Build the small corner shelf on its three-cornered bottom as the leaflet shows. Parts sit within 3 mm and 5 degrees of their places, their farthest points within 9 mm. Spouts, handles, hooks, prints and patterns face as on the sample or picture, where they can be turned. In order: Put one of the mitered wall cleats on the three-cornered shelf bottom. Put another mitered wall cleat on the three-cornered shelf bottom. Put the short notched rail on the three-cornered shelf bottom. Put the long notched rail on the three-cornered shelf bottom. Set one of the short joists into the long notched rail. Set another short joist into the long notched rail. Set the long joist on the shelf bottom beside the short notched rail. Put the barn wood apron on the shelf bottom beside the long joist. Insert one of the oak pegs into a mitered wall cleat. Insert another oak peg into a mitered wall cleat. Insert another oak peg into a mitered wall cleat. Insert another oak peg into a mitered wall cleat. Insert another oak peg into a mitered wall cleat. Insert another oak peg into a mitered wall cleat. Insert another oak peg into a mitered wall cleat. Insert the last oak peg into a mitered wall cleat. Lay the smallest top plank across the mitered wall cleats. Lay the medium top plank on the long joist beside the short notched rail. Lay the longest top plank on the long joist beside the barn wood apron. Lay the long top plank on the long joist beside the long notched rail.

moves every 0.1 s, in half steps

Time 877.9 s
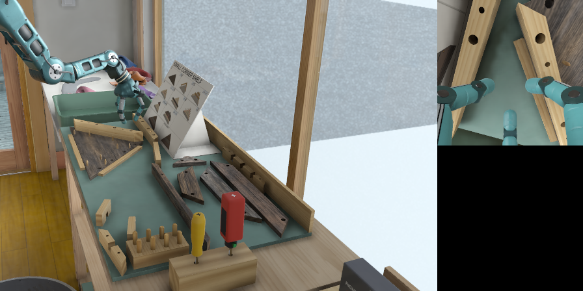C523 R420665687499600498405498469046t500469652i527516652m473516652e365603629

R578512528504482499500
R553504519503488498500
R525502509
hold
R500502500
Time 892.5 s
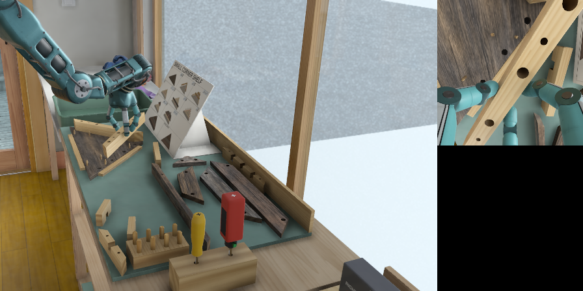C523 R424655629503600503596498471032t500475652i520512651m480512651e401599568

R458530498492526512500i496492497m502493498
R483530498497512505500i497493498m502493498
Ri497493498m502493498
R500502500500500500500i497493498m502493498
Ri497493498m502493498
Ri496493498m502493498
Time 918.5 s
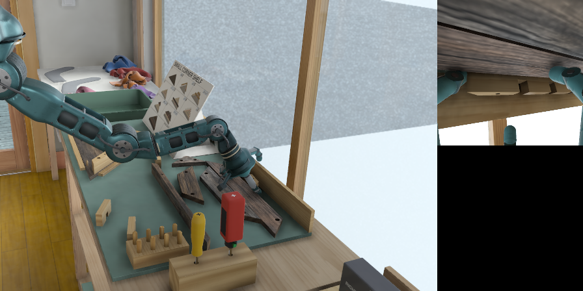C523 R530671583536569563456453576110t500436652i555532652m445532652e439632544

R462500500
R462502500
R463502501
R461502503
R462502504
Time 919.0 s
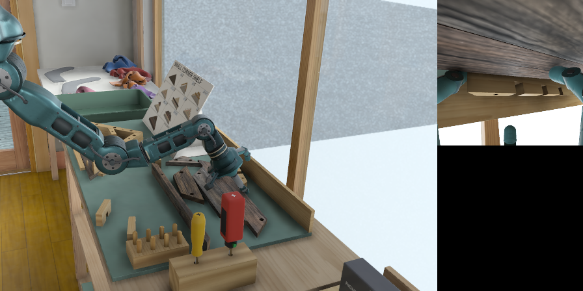C523 R521671583536568564456452576110t500436652i555532652m445532652e432640544

R464500503
R467500503
R473500501
R492494499
R509484495
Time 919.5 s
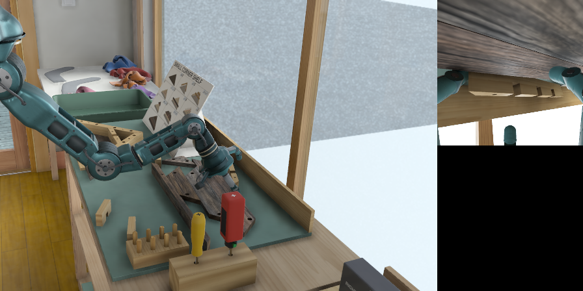C523 R515671583535569564456452576110t500436652i555532652m445532652e427645543

R515464496t500501500
R510448497
R503450498
R502462499
R500480500
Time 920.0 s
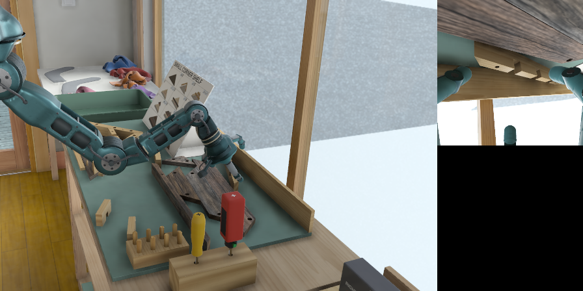C523 R517660583535568564456452576109t500437652i555532652m445532652e431641544

hold
R500500500t500499500
hold
Rt500503500i497498500m503498500
R501500504496494498500t500503500i496498500m504498500
R502502509489486496500t500507500i492495500m508495500
R502504516482472494500t500503500i497498500m503498500
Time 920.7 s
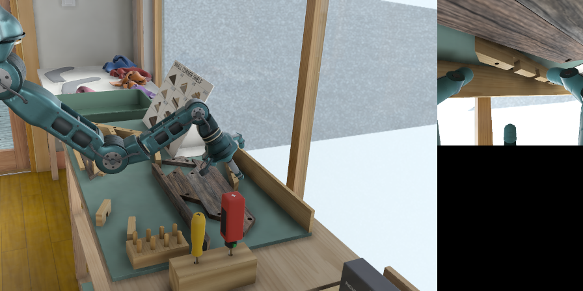C523 R517660583534569563454454576104t500439652i552530652m448530652e432640545

R502506522477462493500t500505500i495497500m505497500
R503506526473452491500t500508500i495497500m504497500
R502506529470446491500t500509500i493496500m507496500
R502506529470444491500t500508500i490494500m510494500
R501506530471446490500t500510500i490494500m510494500
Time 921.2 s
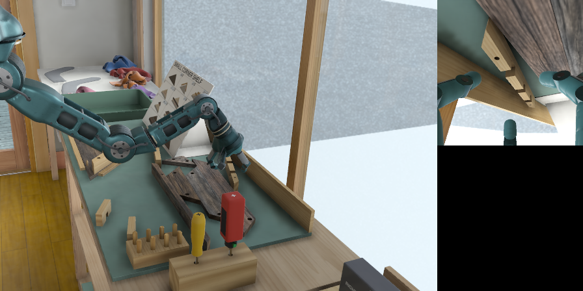C523 R517662590514583554421476557081t500451652i542524652m458524652e436633549

R501508530470446488500t500512500i490494500m510494500
R502508532470444488500t500512500i490494500m510494500
R500508533470444488500t500512500i490494500m510494500
R501508530473444488500t500502499i497498499m503498499
R500508528473448488500t500506499i493496498m507496498
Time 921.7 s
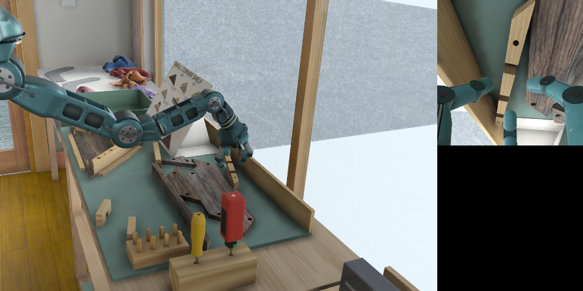C523 R517665597500594534401495515049t500467652i528516652m472516652e440625556

R500506526477454490500t500504500i497498500m503498500
R499504518484466492500t500503501
R502502512489478496500t500503501i498499501m502499501
R499502506496488498500t500502499i497498499m503498499
Rt500502500i499499500m501499500
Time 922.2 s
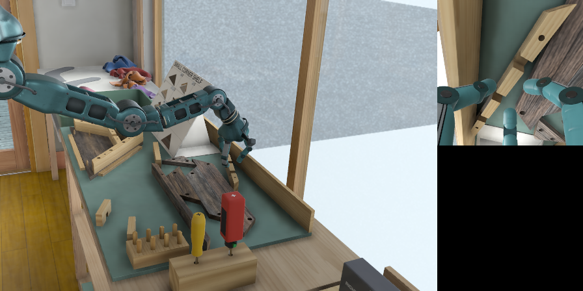C523 R517666601498598521401500488040t500471652i524514652m476514652e441619560

R499500498500500500500t500503499i497499499m503498499
Rt500505499i494497498m506497498
Rt500501500i499500500m501500500
R501502502t500498501i502501501m498501501
R501514502t500497501
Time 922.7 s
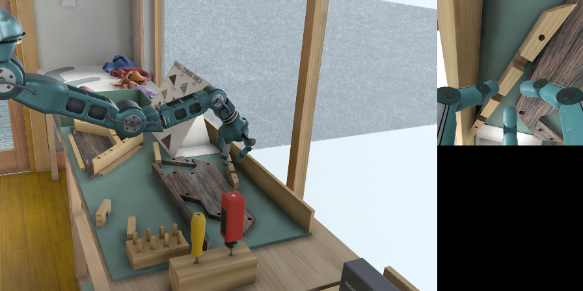C523 R517666601498598521401500488034t500474652i522512651m478512651e441619560

R500526500
R500536500
R500538500
R500534500
R500526500
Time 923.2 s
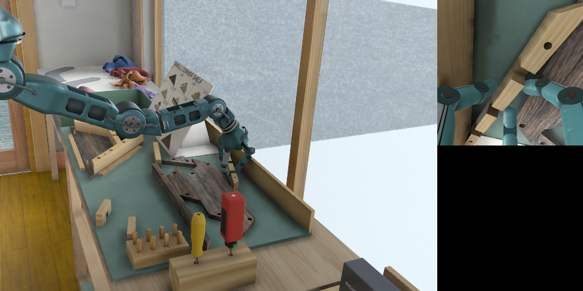C523 R517674601498598521401500488038t500473652i523514652m477514652e441620560

R500514500
hold
hold
Rt500503500i498499500m502499500
Rt500508500i494496500m506496500
Rt500512500i490494500m510494500
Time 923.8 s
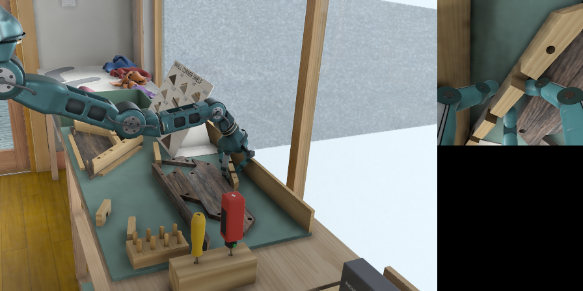C523 R517676601498598521401500488036t500474652i523513652m477513652e441620560

Rt500510500i490494500m510494500
Rt500502498i497499498m503498498
Rt500505496i493496495m507496495
Rt500510494i489493492m512493492
Ri490494494m510494494
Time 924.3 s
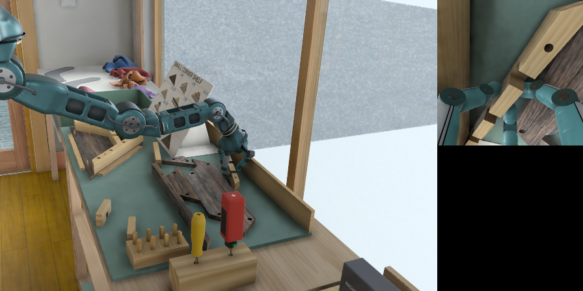C523 R517676601498598521401500488023t500479652i516509651m483510651e441620560

Rt500512495m510494495
Ri491494496m509494496
Ri492494496m509494496
hold
Ri492494496m508494496
R500496500i492494496m508494496
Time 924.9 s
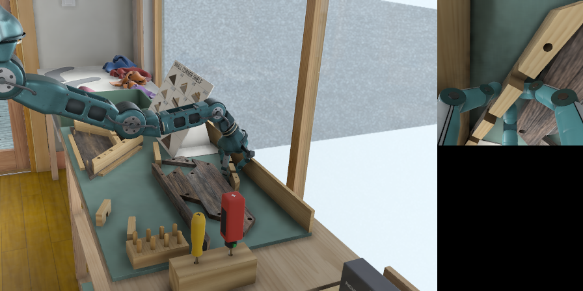C523 R517676601498598521401500488021t500479652i516509651m484509651e441620560

R500482500i492494496m508493496
R500460500i493493496m508493496
R500430500i493493496m508493495
R498406497501498502500i493493496m508493495
R488394482505492509500i493493497m508492496
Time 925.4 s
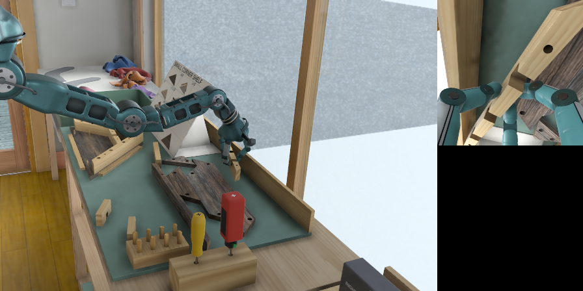C523 R517663601497598521401500488021t500479652i515509651m484509651e441619560

R472396458511484520500i493493497m507492496
R446418438519472531500t500511495i490494495m510494494
R419444437526462536500
R395472474521458529500
R382488522508460517500
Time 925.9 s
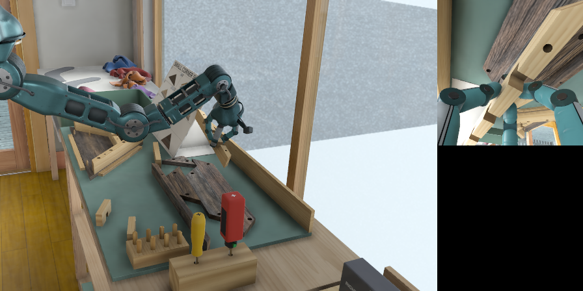C523 R501645590471590531409483463020t500479652i515509650m485508650e445620550

R374508557483474498500
R374520567464488480500
R378522561463498466500
R385514548473502460500
R409506526485502468500
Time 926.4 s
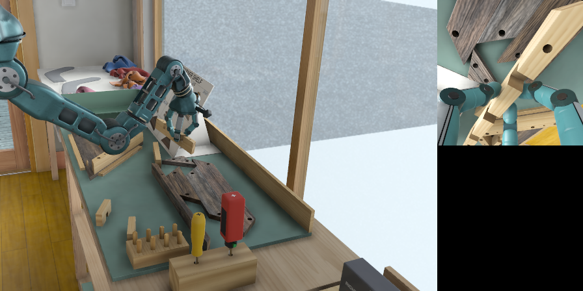C523 R470648604486599507411491456020t500479652i515508650m486508650e425637565

R437500511492500481500
R468500505497500492500
R490502503
hold
hold
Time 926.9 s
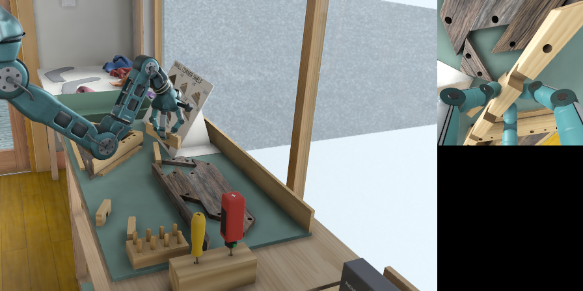C523 R462648605495600504410497457020t500479652i515508650m486508650e418642568

hold
R500500500
Re498498497
Re493494495
R500500500e490490490
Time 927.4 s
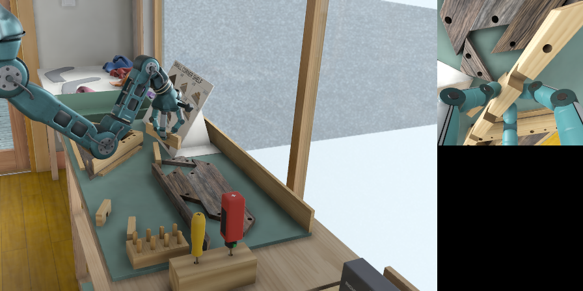C523 R462648605495600504410497457020t500479652i515508650m486508650e417641568

Re487488490
Re484486487
Re484482487
Re482480484
Re482478484
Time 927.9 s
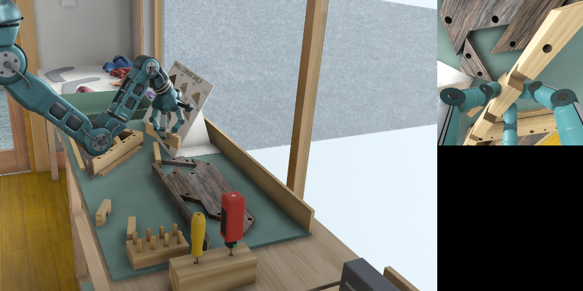C523 R462648605495600504410497457020t500479652i515508650m486508650e414637565

Re482476484
Re482476484
Re482474484
Re483474485
Re484474487
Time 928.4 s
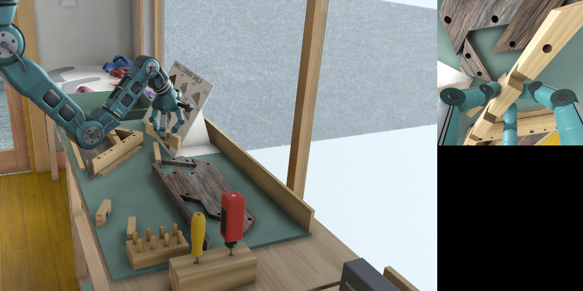C523 R462648605495600504410497457020t500479652i515508650m486508650e409630561

Re486476488
Re488478489
Re491482492
R499498498
Re495492497
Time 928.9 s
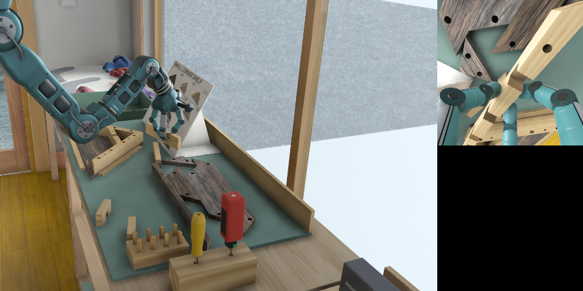C523 R462649605495600504410497457020t500479652i515508650m486508650e407625559

hold
hold
hold
hold
R485500510503500500500
